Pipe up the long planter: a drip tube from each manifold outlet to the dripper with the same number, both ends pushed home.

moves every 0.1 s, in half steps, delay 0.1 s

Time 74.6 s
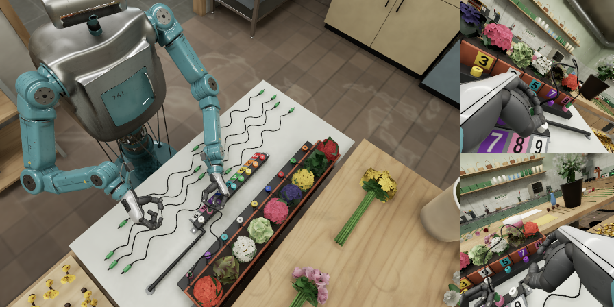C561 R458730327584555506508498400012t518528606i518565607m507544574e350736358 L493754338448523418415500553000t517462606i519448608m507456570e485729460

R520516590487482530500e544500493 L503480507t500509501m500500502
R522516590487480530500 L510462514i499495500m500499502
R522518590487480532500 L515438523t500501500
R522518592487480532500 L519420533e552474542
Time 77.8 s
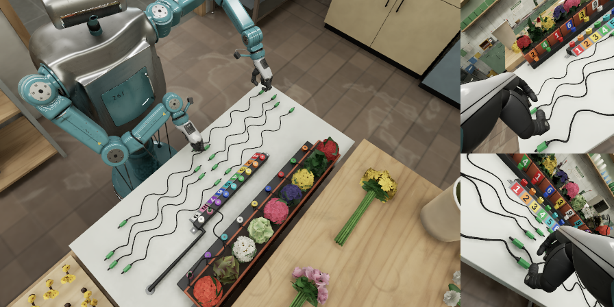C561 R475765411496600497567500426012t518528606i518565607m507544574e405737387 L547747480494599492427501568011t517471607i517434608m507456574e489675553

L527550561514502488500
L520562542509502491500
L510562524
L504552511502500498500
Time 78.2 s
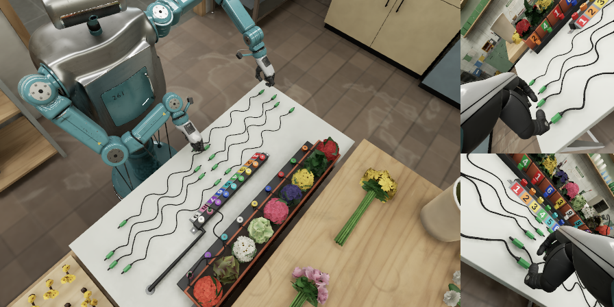C561 R475765411496600497567500426012t518528606i518565607m507544574e405737387 L553757494503600502428500569011t517471607i517434608m507456574e488675554

L501530504
L500512500
hold
hold
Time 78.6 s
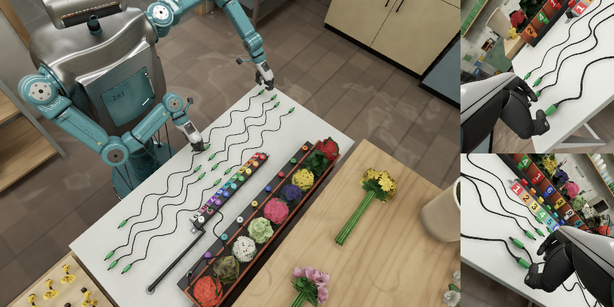C561 R475765411496600496567500426012t518528606i518565607m507544574e405737387 L554764496504600503428500569011t517471607i517434608m507456574e491677552

hold
hold
L500500500
L500502500
L500504500
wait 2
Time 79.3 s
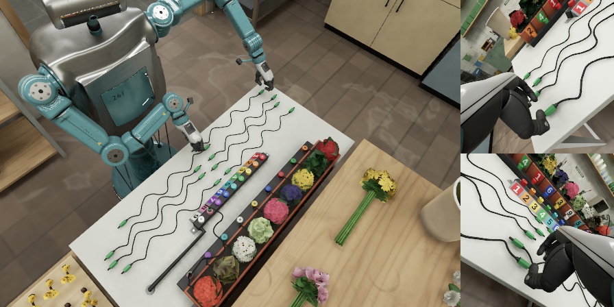C561 R475765411496600496567500426012t518528606i518565607m507544574e405737387 L554765496504600503428500569011t517471607i517434608m507456574e491677552

hold
R504508503495496495500 L497512495
R507518507491492491500e500496488 L493526493502498500500
R506528511489488490500e501492480 L491536493502496500500
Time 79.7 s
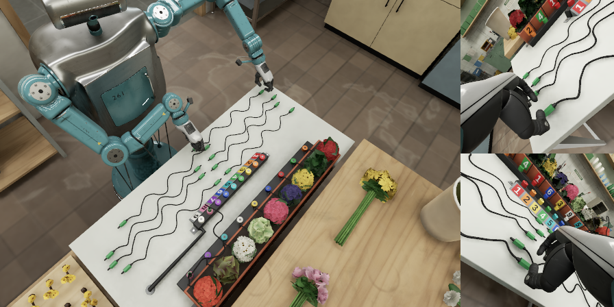C561 R476766411499600494569497427012t518528606i518565607m507544574e405737387 L553767495504600504428500569011t517471607i517434608m507456574e491677551

R506530511489488490500e503490480 L493536493
R500526512493492493500e502494486 L497530495
R494518511e501496492 L498522500
R493512507504500503500e503494494 L500512500
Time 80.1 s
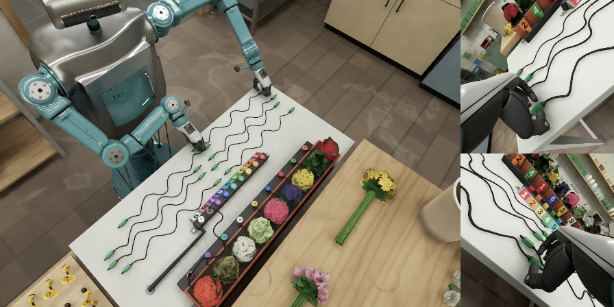C561 R476772413505599488573488433012t518528606i518565607m507544574e405735383 L552773494503600504427500568011t517471607i517434608m507456574e494679549

R495510505509500509500e505492493
R495510503512500512500e507492491 L500500500
R498508502512500512500e507492493
R500504500e505494495
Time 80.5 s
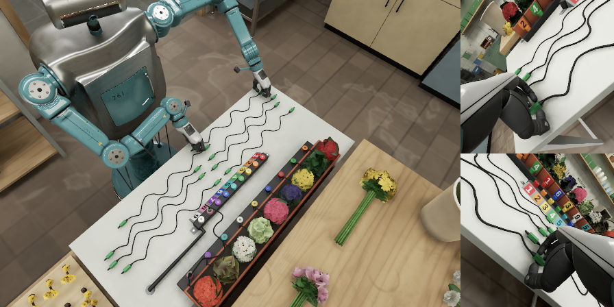C561 R475774415499600494573497432012t518528606i518566607m507544574e406734382 L552774494503600504427500568011t517471607i517434608m507456574e495680548

hold
hold
hold
Rt500504500i500495500 Lt500495500i500505500
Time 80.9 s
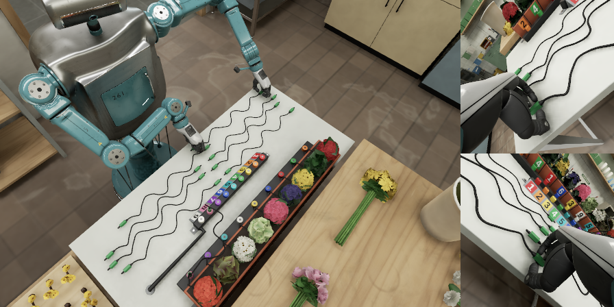C561 R475774415497600496574500432012t518528606i518565607m507544574e407733381 L552774494503600504427500568011t517471607i517434608m507456574e495680549

hold
hold
Rt500503500i501495500 Li500505500
Ri501495500 Lt500499500i500505500
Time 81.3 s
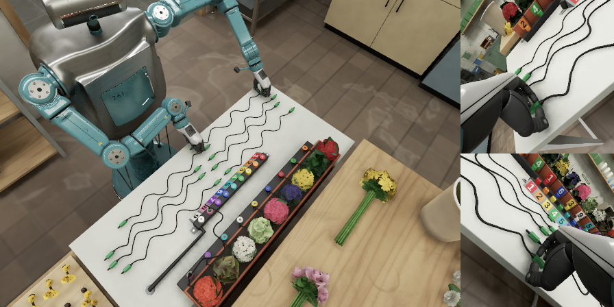C561 R475774415497600496574499432006t518532606i518561608m507544574e407733381 L552774494504600504427500568004t517467607i518439608m507456574e494680549

Rt500502500 Lt500501499i500502499
Rt500503497i500496497m500500499 Lt501494496i501507496m500500497
Rt501510494i502490493m500500497 Lt502487492i503512492
Rt502515491i503486490 Lt502485492i503513492m500500497
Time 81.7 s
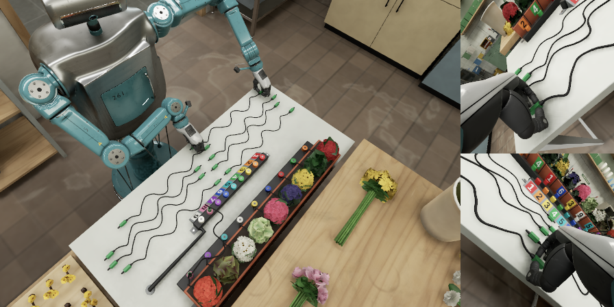C561 R475774415497600496574500432003t518533606i518558607m507544573e407733381 L552774494503600504427500568002t518467606i518442607m507456573e494680549

Rt502513493i503487492m500500497 Lt502484492i503515492m500500497
R500502500t502515493i503485492m500500497 Lm500500497
Rm500500497 Lm500500497
R500496500m500500497 L500498500i503515491m500500497
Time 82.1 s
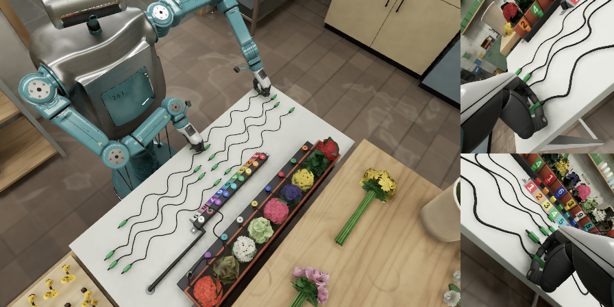C561 R475774415497600496574499432001t518534605i518558607m507544569e407733381 L552774494504600504427500568001t518465606i518442607m507456569e494680549

R500488500e507490493 L500488500m500500497
R500478500m500500497e514484488 L502476500
R500472500e516480488 L500470500m500500497
R500470500t501515491m500500497e516482490 L500472500
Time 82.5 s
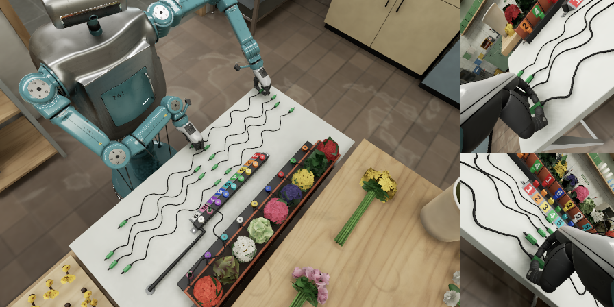C561 R475771415497600496574499432001t518534606i518557608m507544566e408731380 L552771494504600504427500568001t518465606i519442608m507456566e493679550

R502470500e516480490 L500472498
R500480500500500502500e511484492 L500480500m500499498
R500490500m500501498
L498498500
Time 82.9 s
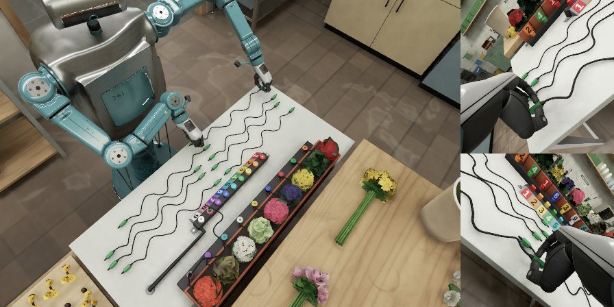C561 R475766415496600496574500432001t518534606i518557608m507544564e411728378 L552766494504600504427500568001t518465606i519442608m507455563e491677551

hold
L500500500
R501490494500502498500 L499492496498500502500
R503476482501504494500e506480477 L496476485495498503500e493502507
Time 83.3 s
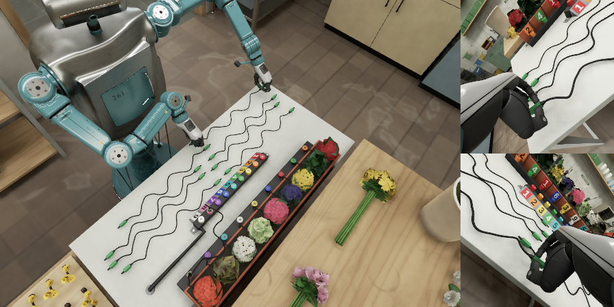C561 R475766415496600496574500432002t518534606i518557608m507545562e412727378 L552765494503600504427500568001t518465606i519442608m507455563e491677552

R505454468502508488500e511458453 L492456470491496505500
R505434454504512484500e509452445 L489436456487496508500
R507424442505514481500e496462447 L484426447484496512500
R509422431504518476500e484474449 L481422436480496513500
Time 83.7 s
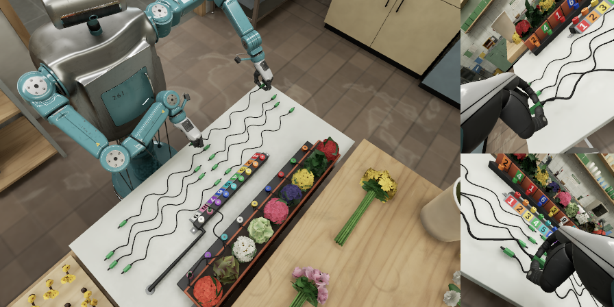C561 R476754407506600498568494427002t518534606i518557608m507545562e413720370 L550755487498600497425501566001t518465606i519442608m507455563e489677553

R510430423504520472500e475480450 L479430426477494515500
R513444417505522470500 L476442417475494516500
R513458413505522470500 L475456411473494516500
R513470413505522470500 L474468407473492518500
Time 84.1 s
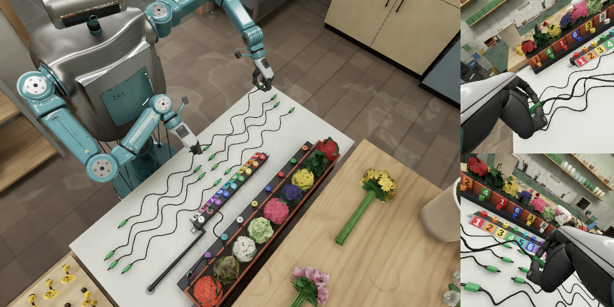C561 R480740390526597499554485418002t518534606i518557608m507545562e408716359 L545741470488597480422504563001t518465606i519442608m507455563e490677552

R511480415505522470500 L473478403471492520500
R511488415505522470500 L471488402469492519500
R513492415505522468500 L471494402469492519500
R513494415505522468500 L471494402471492520500
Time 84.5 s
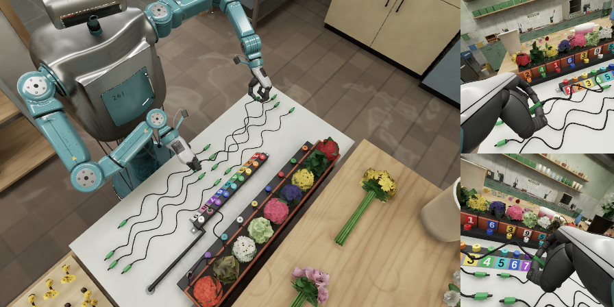C561 R483736372546589497536478409002t518534606i518557608m507545562e398717352 L538736448477588459418505557001t518465606i519442608m507455563e497679547

R513494417505524468500 L471494400471492520500
R513494417505524470500 L471494400469492519500
R513494415505522470500 L471494400469492519500
R513494415503522468500e475504492 L471494402471492520500
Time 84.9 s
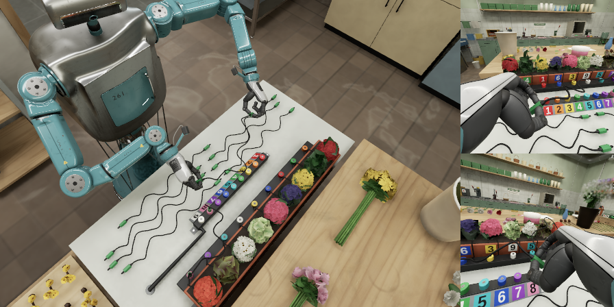C561 R487734353564577491515476404002t518534606i518557608m507545562e390720349 L531734426468573439414505551001t518465606i519442608m507455563e504683537

R513494417503522468500 L471496402471492520500
R513492417505522468500 L471494400469490519500
R513494417505522470500 L471494400469490519500e508580434
R515496417505522470500 L471494400471490520500e499588431
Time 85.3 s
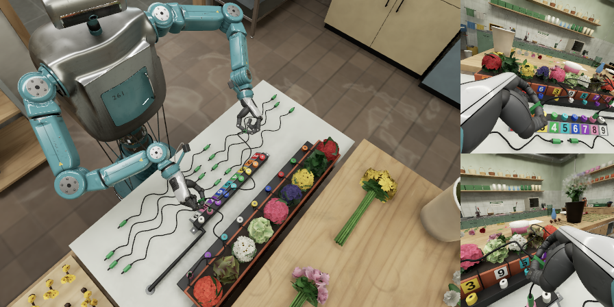C561 R490732335577561481493478403002t518534606i518557608m507545562e386721348 L525732404463553424411502545001t518465606i519442608m507455563e510694524

R515494417505522468500 L469494400471490520500e487596425
R515494417505524468500 L471496400471490520500t502486492i502515489e474600419
R515494417505524468500 L473496411473492516500e466590422
R517494418505522468500 L477498426478494513500e462574431
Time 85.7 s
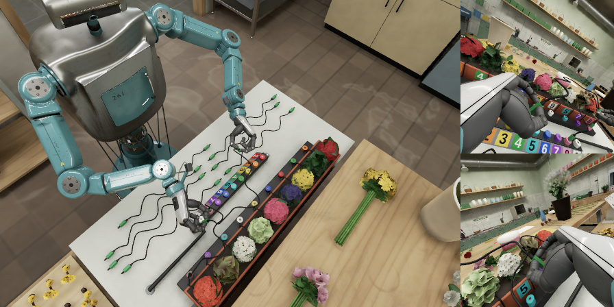C561 R493730316585543469473486405002t518534606i518557608m507545562e387722349 L518730382462529412408498539001t518465606i520442608m507455563e508713508

R516504422505522470500 L483498451484496510500e471550453
R513522429504520474500 L493500479e485524477
R510544449503514480500e537518538 L499500496498498500500e495508495
R506560475502508490500t502517491i504484490
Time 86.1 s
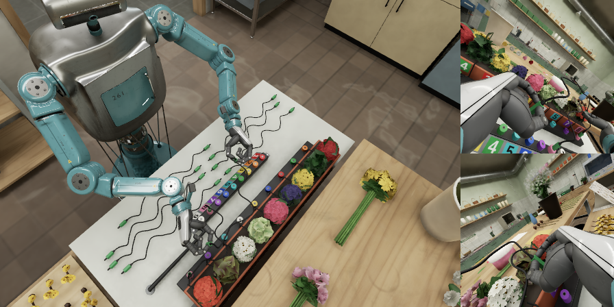C561 R497732300587527458457496410002t518534606i518557608m507545562e394721353 L515730374463519409407496537001t518465606i520443608m507455563e502724498

R501570492
R500568498
R500562500e519516533
R502552500500500498500e523524548
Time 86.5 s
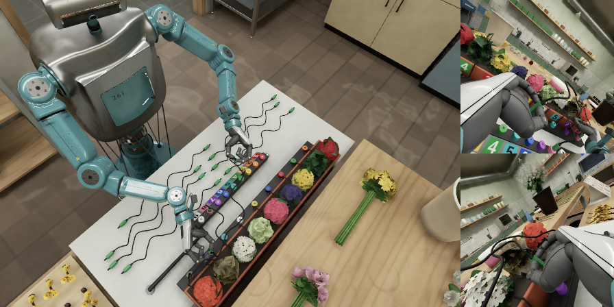C561 R497746297586525456455497411002t518534606i518557608m507545562e399725359 L515730374463519409407497537001t518465606i520443608m507455563e502724498

R500540502e519522545
R499522504e510512526
R498506500
hold
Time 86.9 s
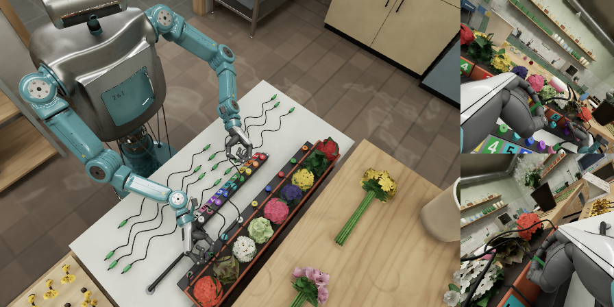C561 R497753298587524456455498411002t518534606i518557608m507545562e403729367 L515730374463519409407497537001t518465606i520443608m507455563e502724498

hold
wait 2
R502504500498500502500e506504511 Lt503486493i502515489
R502510502e513506522
R500512502e515508531
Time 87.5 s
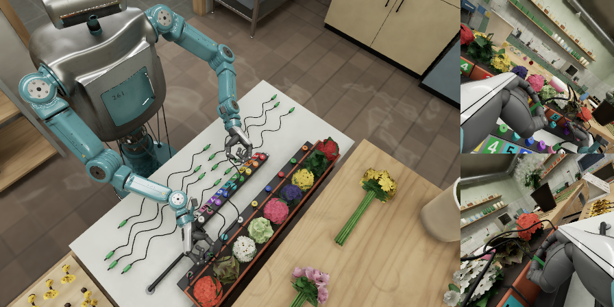C561 R497753297587524456455497411002t518534606i518557608m507545562e403729368 L515730374463519409407497537001t519465606i520443608m507455563e502724498

R498512502e515506533
R493516503501502504500e507510523
R491512505503502507500e495512509
R489510506505502507500e487514504
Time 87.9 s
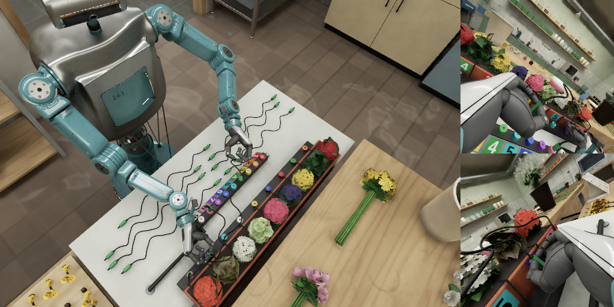C561 R497757298586525456455496411002t518534606i518557608m507545562e406731374 L515730374463519409407497537001t520465606i519443607m507455563e502724498

R485516508505502509500e483514503
R485518508505502509500e486512502
R487520506e488508500
R491520505503500505500
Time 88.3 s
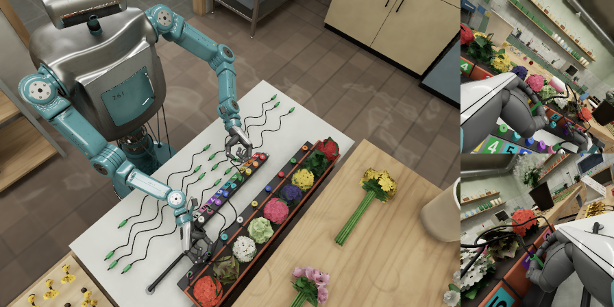C561 R495757299584530455454496411002t520534607i518557609m507545562e403733374 L515730374463519409407497537001t520465606i519443607m507455563e502724498

hold
hold
Lt500485492i503515490
hold
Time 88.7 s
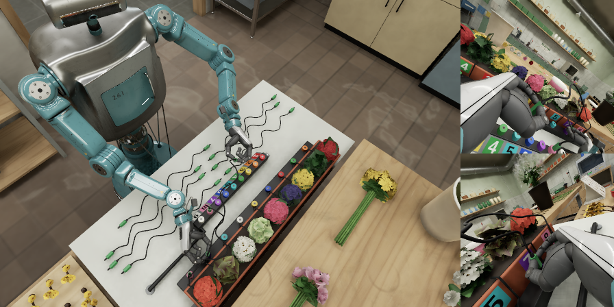C561 R494758299584532456454496411002t521534607i518557609m507545562e403733374 L515730374463519409407497537001t520465606i519443607m507455563e502724498

Rt499517489i504483488
hold
hold
hold
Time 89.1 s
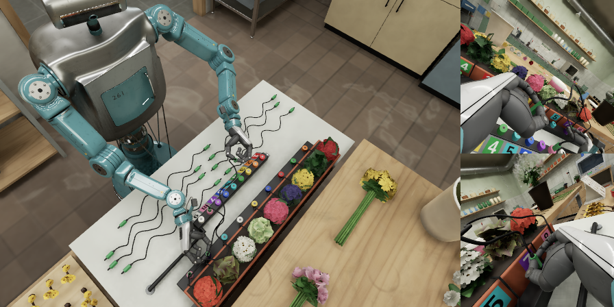C561 R494758299584532456454496411002t520534607i518557609m507545562e403733374 L515730374463519409407497537001t520465606i519443607m507455563e502724498

hold
R498510502t498516491i503484490
R500506500500500500500t499507496i502492496
R500504500t500499500i499500500
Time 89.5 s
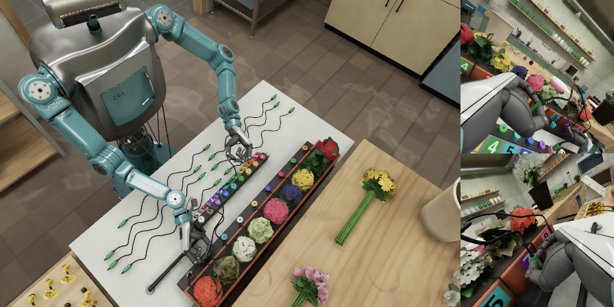C561 R494758299584532456454496411002t521534607i519557609m507545562e403733374 L515730374463519409407497537001t520465606i519443607m507455563e502724498

R498502500t500499500i499501500e495500493
R498494500502500500500t500498500i499502500e493500491
R502482498504500501500t500498500i500503500e493500491
R502476498504500499500t500496501i499505500
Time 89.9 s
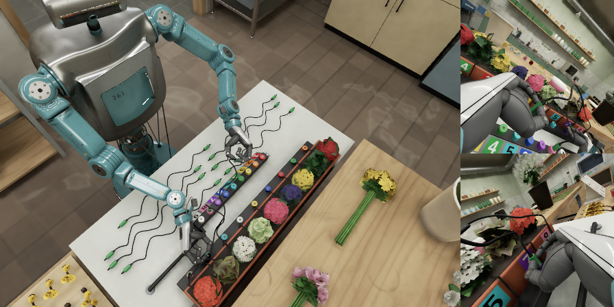C561 R494758299584532456454497411004t521533607i518558609m507545562e402733373 L515730374463519409407497537001t520465606i519443607m507455563e502724498

R502478498504500499500t499497499i500505499m500499505
R502488500t498499499i500503499m500498507
Rm500498508
R500500500t498501500m499500506
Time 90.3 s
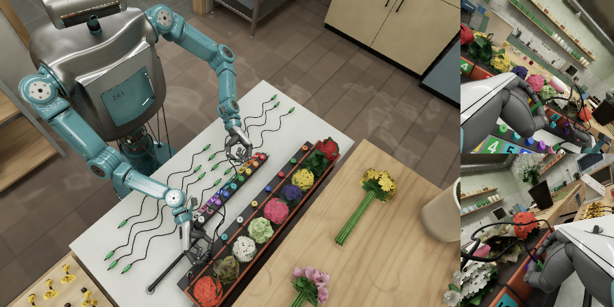C561 R495754299584533457454499411009t520529607i518563608m507544566e402733373 L515730374463519409407497537001t520465606i519443607m507455563e502724498

Rm499500505
Rt499503500i500497500
R502500498t499505500i500495500m500500502
R505500497502500498500t500505500
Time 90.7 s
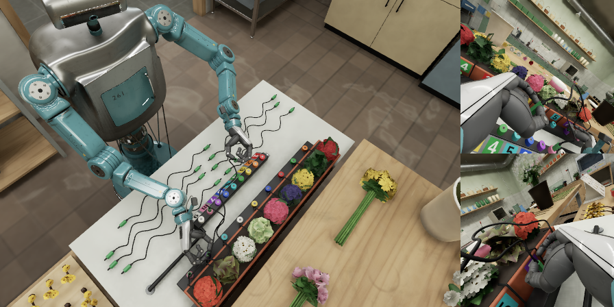C561 R495754299584533457454499411008t518530607i518563608m506543573e402733373 L515730374463519409407497537001t520465606i519443607m507455563e502724498

Ri500495500
Ri500495500
Rt500501500i501495500
R500502500t500502500i501495500
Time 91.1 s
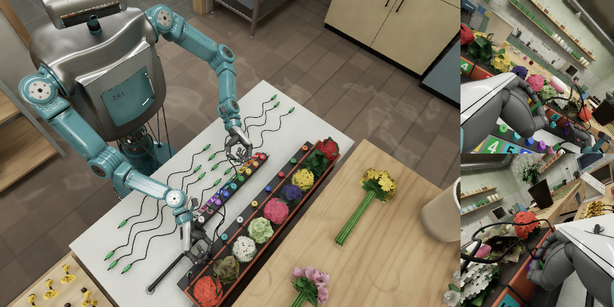C561 R495754298584533457454501411000t518535607i518557608m506543574e402732372 L515730374463519409407497537001t520465606i519443607m507455563e502724498

R498506502t500503500i501495500
R495512503t501503498i501496498
R496520501t502514491i503486490m500500498
R496528501t503523484i505478482m500500497
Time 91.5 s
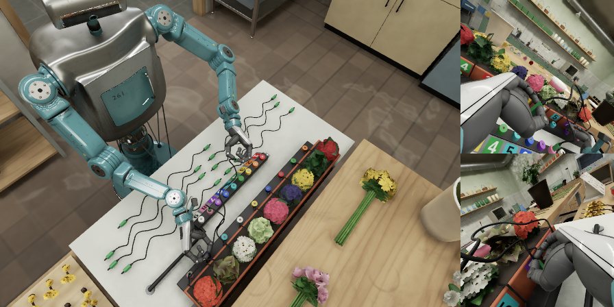C561 R495754299584532457454501411000t518536607i519554609m506543574e402733373 L515730374463519409407497537001t520465606i519443607m507455563e502724498

R496534501t502525482i505476480m500500497
R496538501m500500497 L502502498
R494538501t502523484m500500497
R494534501i505477481m500500497
